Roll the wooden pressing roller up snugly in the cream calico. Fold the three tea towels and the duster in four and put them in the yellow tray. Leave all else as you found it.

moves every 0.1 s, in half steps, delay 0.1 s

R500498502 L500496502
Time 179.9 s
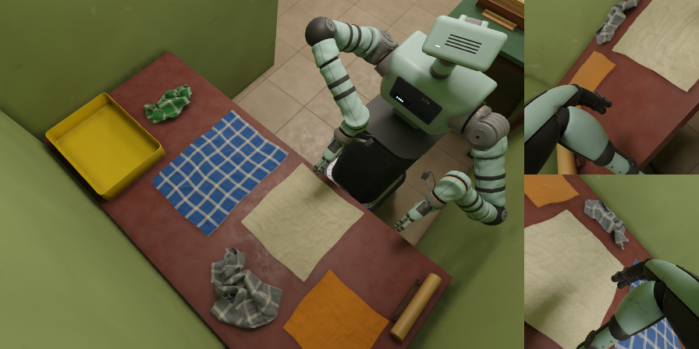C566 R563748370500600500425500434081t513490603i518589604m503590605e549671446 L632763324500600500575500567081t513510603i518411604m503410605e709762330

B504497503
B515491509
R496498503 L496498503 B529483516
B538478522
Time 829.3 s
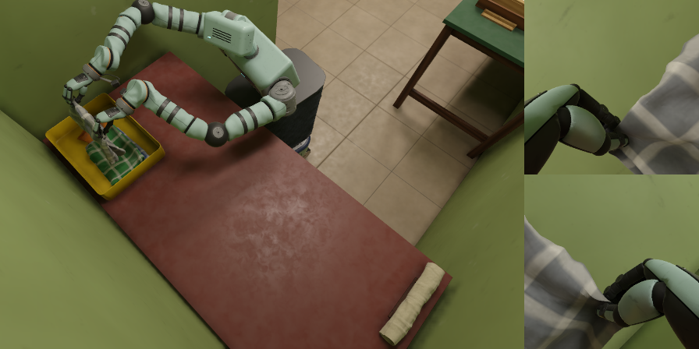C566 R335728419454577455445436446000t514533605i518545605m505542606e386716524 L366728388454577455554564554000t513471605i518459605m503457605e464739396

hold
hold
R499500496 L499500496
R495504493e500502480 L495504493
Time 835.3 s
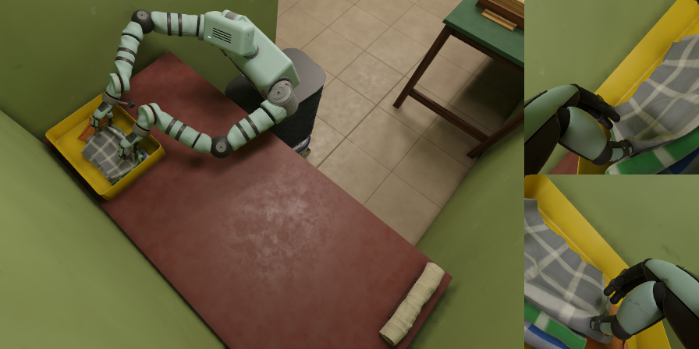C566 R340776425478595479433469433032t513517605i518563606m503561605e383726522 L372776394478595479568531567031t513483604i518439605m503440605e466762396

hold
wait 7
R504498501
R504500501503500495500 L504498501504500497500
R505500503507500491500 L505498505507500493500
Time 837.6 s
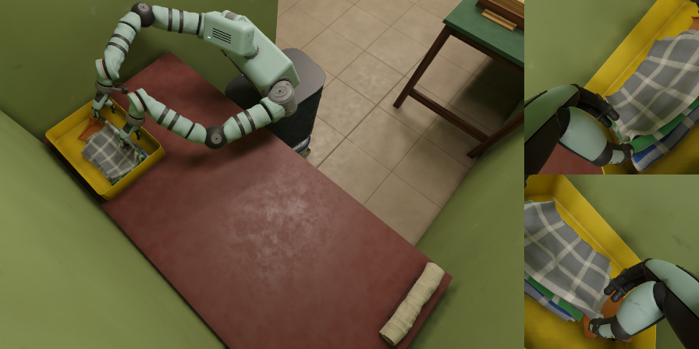C566 R347762433500600500429500430034t513516605i518562605m503563605e387716521 L378762401500600500571500570034t513484604i518438605m503437605e461751401

R507454505 L509454505
R507454505 L509454505
R507454505e508482490 L509454505
R507456505 L509456507
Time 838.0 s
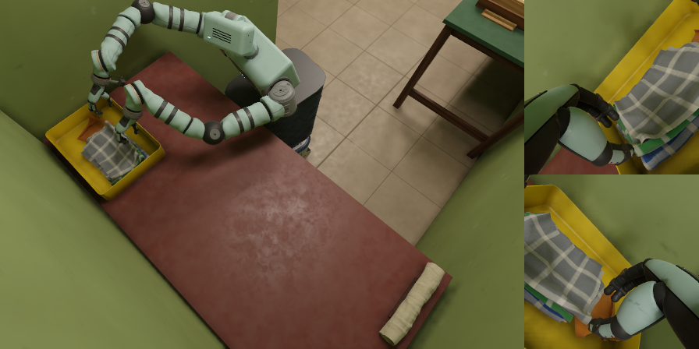C566 R348754434500600500429500430034t513516605i518562605m503563605e388714522 L379754402500600500571500570034t513484604i518438605m503437605e460747402

R509458503 L509460505
R507464503 L507464505
R505474503 L507472503
R505480503 L507482503
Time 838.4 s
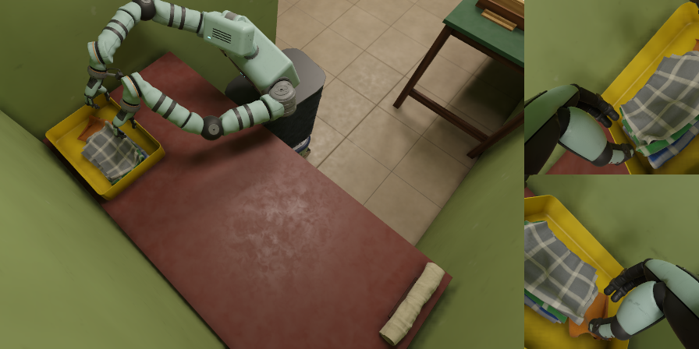C566 R349746434500600500429499430034t513516605i518562605m503563605e389710522 L380746403500600500571500570034t513484604i518438605m503437605e459741404

R504488501
hold
L504496499
hold
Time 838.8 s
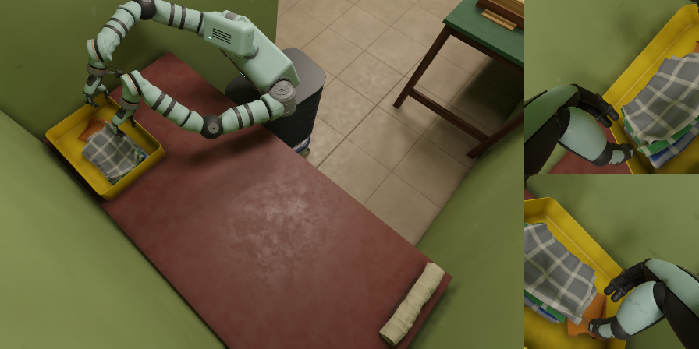C566 R349745435500600500429500430034t513516605i518562605m503563605e390709522 L380744403500600500571500570034t513484604i518438605m503437605e459740404

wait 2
L506498501
hold
L506496501
hold
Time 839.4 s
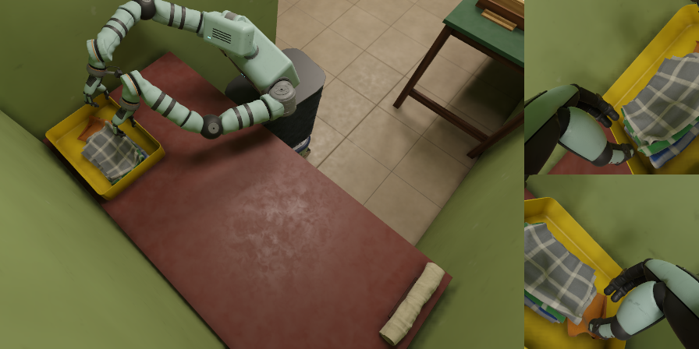C566 R349745435500600500429500430034t513516605i518562605m503563605e390709522 L380744403500600500571500570034t513484604i518438605m503437605e459740404

hold
Lt500501500i500499500m500499500
R506494499t500495500i500506500m500506500 L508496501t500506500i500493500m500494500
Rt500489500i500512500m500511500 L512494500t500512500i500488500m500488500
R508492501498500502500t500484500i500516500m500516500 L518492499496500503500t500516500i500484500m500484500
R512490500t500482500i500517500m500517500 L522492498495500505500t500518500i500483500m500482500
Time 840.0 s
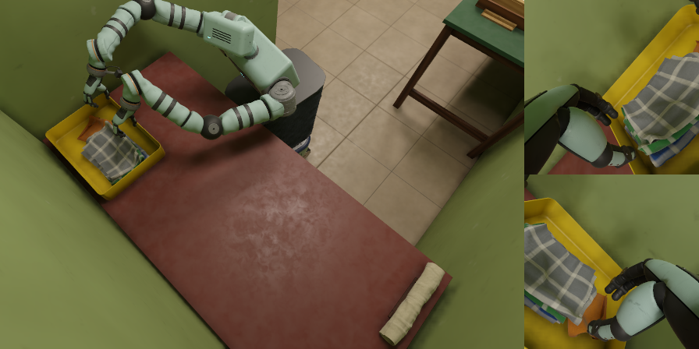C566 R349744434500600499429499430049t513509605i518570605m503570605e390709522 L381744403499600499571501570050t513492605i518429605m503429605e460741403

R514488500498500502500t500483498i500515499m500517500 L526490496497500505500t500516499i500487500m500484500
R514488500496500503500i500510499 L528488495497502505500
R514488500496500503500i500505499 L528488497495502505500t500505499i500496499
R514486500496500503500 L528488497495500505500
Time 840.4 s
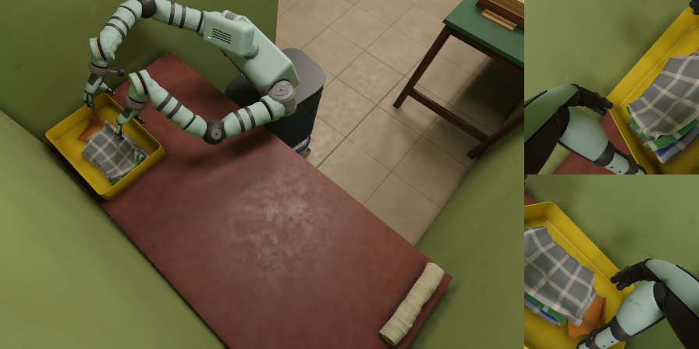C566 R351743434498600498429497430081t513492604i518588605m503588606e390708523 L385742402496600496572506569081t513508604i518413605m503412605e461743399

R514488500498500502500 L528488497497500505500e513504480
R512488500499500504500 L528488497497502505500
R512488500497500505500 L528490495495502505500
R514488500 L528490495494500503500e516498477
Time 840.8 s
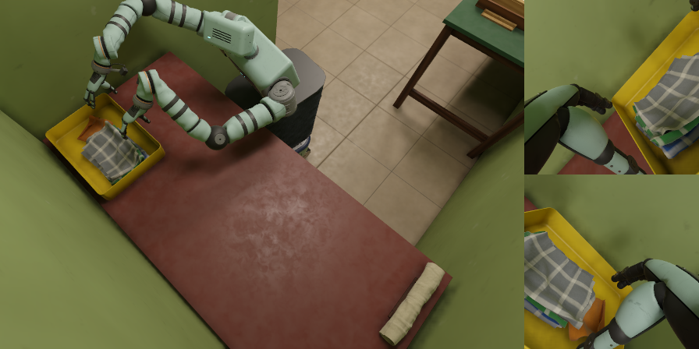C566 R353740434495600496429494430081t512490603i518589604m503590606e391707525 L390740401491599493572511569081t512511603i518413605m503411605e464745395

R512488500498500502500 L524488498496500503500e518490477
R512490500498500502500 L522488498496502503500e515492481
R510492500498500502500 L518492499498502502500e514494485
R506492501 L512494500498500502500e510494488
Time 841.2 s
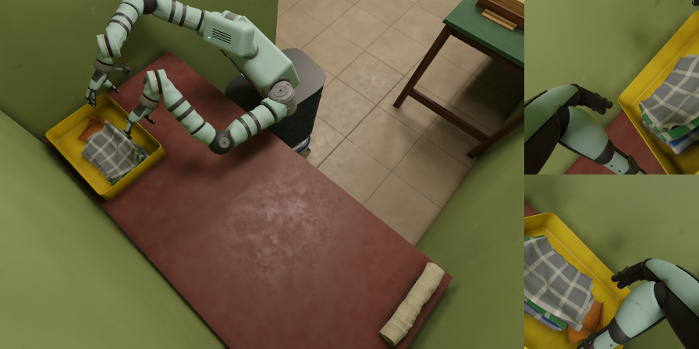C566 R356739434494600494429491430081t512490603i518589604m503590606e391706526 L395739400489599489572516567081t512511603i518413605m503411605e468743389

L508494501
hold
hold
hold
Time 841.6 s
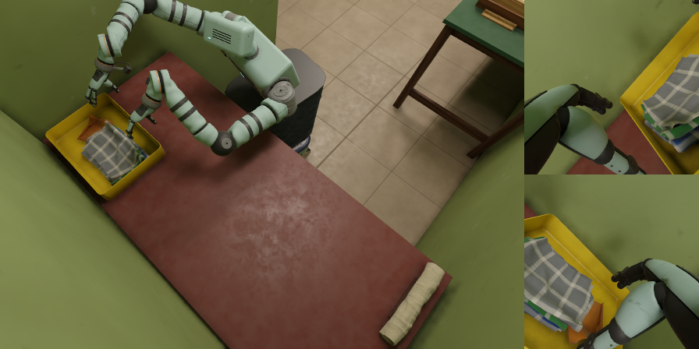C566 R356738434493600493429490430081t512490603i518589604m503590606e391706526 L396738400488599488572517567081t512511603i518413605m503411605e470741388

hold
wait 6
L502496502
hold
hold
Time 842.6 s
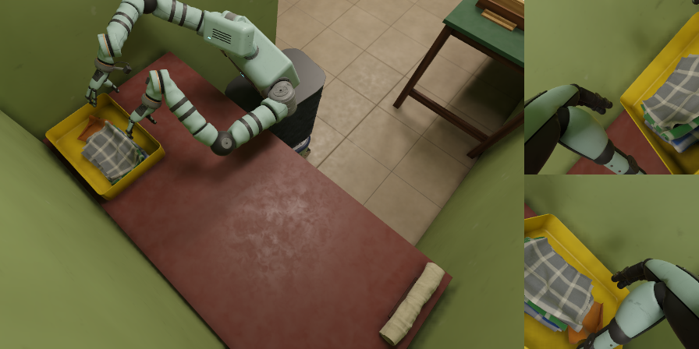C566 R356738434493600493429490430081t512490603i518589604m503590606e391706526 L396738400488599488572517567081t512511603i518413605m503411605e470741388

hold
R504492501 L505490503e502494502
R507476503498500502500e497498496 L507476505e514468498
R509460505e497492496 L509460505500500502500e524444500
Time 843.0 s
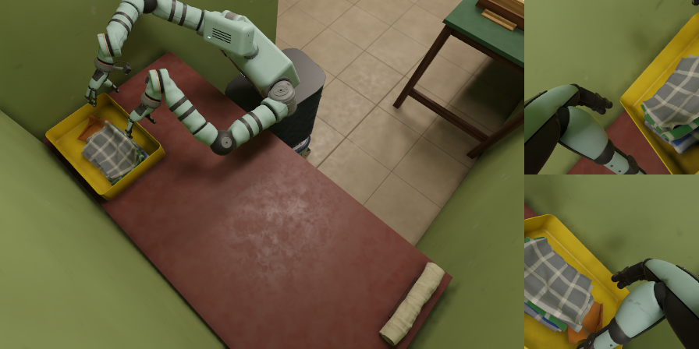C566 R356737434493600493429490430081t512490603i518589604m503590606e392705526 L396737400488599488572517567081t512511603i518413605m503411605e470740388

R509448505e503480493 L509450505e527434505
R507442503498500500500e506472489 L509442505498500502500e524432512
R502440502e508472486 L506442501e519434515
R500450498e509472484 L502450498e515444516
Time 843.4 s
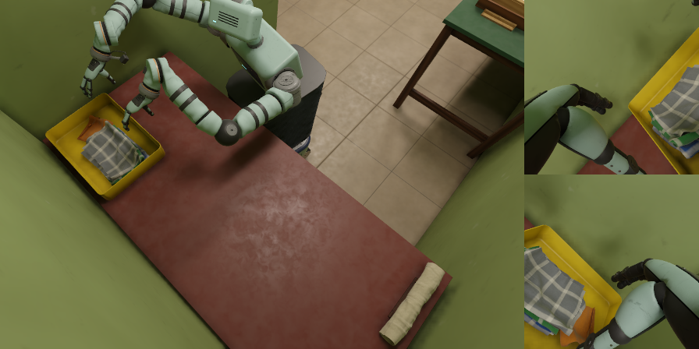C566 R357725435492599492429489430081t512490603i518589604m503590606e392700527 L397725401486598487572519567081t512511603i518413605m503411605e476725389

R500462498e508474486 L502460498e513454516
R502464500e510472490 L502462500e513456516
R502458502e512470488 L502458502e511454518
R502454502e512472486 L502454502e509452519
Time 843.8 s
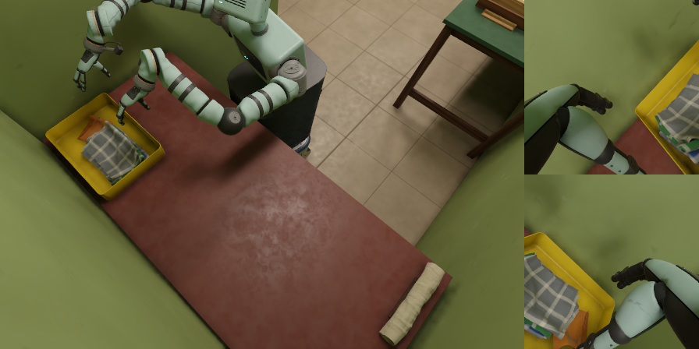C566 R357714435492599492429489430081t512490603i518589604m503590606e396691525 L397714401487598487572519567081t512511603i518413605m503411605e480709393

R502460500e511474484 L502460500e509458517
R500462498e511478484 L502462498502500500500e507462517
R500466498e511482482 L502466498e505466517
R502472498502500500500e509484484 L500472500e505468517
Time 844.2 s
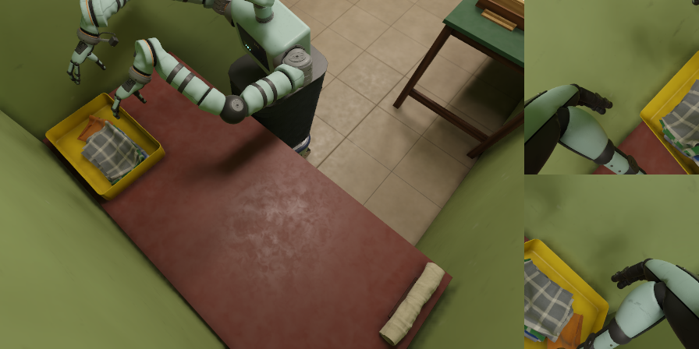C566 R357707434492599492429489430081t512490603i518589604m503590606e397686523 L397707400487598488572518567081t512511603i518413605m503411605e482702396

R502480500e509490484 L500480500500500500500e505476515
R500492500e503506485 L502492500e500496510
R500500500
hold
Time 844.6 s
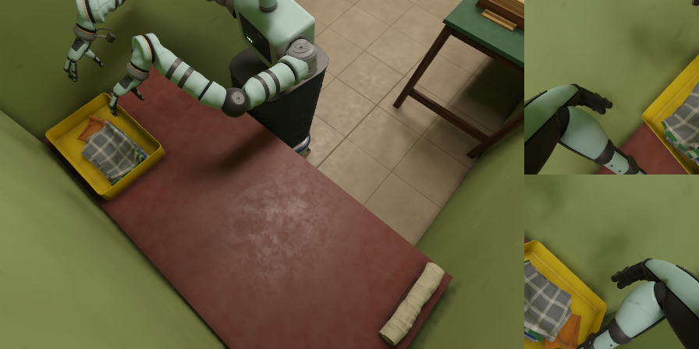C566 R356704434493600493429490430081t512490603i518589604m503590606e399683521 L397705400487598488572518567081t512511603i518413605m503411605e483697399

L500494500500500500500
L504494501
R507492503 L507494503500500500500
hold
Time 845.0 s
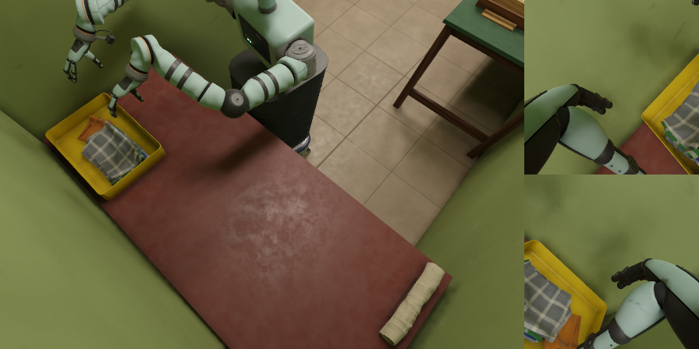C566 R356705434493599493429490430081t512490603i518589604m503590606e399684521 L396705400487599488572517567081t512511603i518413605m503411605e483697399

hold
hold
hold
hold
